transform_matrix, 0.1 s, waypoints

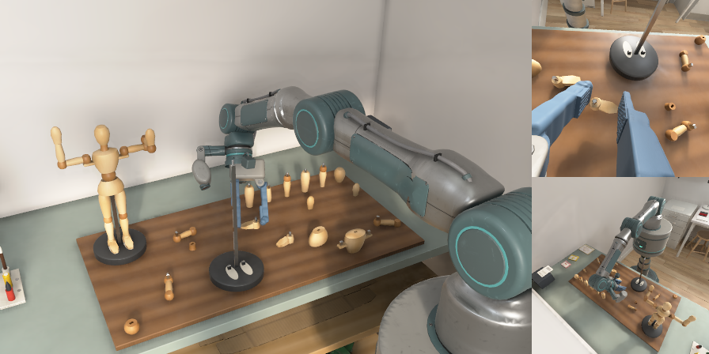R 601 263 59, -63 12 -77, 18 98 1, 44. Camera -488 466 844, 83 -20 -51, -23 -97 0
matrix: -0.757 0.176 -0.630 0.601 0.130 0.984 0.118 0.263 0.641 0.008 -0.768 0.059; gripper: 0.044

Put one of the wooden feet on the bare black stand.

matrix: -0.735 -0.283 -0.616 0.602 -0.217 0.959 -0.181 0.220 0.642 0.001 -0.767 0.062; gripper: 0.041
